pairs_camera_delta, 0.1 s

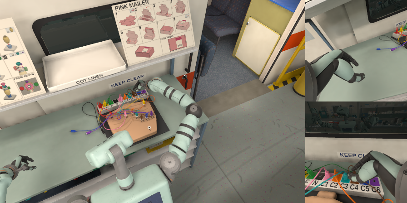R -123 -83 1353, -69 56 47, -18 -75 63, 3, tips 15 25 102, 14 45 106, 5 36 62. L -563 294 937, 35 38 86, 62 59 -52, 16, tips 13 -19 104, 13 -59 105, 5 -36 62. Base. Camera 1096, -2 -65 -76

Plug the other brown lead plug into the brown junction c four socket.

R: position x=+0 y=+0 z=+0 grip=+6 thumb thumb_x=-1 thumb_y=-6 thumb_z=+0 index index_x=+0 index_y=-5 index_z=-2 middle middle_x=+0 middle_y=+0 middle_z=+0 | L: position x=+0 y=+0 z=+0 thumb thumb_x=+0 thumb_y=+0 thumb_z=+0 index index_x=+0 index_y=+1 index_z=+0 middle middle_x=+0 middle_y=+0 middle_z=+0 | base forward=+0 left=+0 turn_left=+0.0
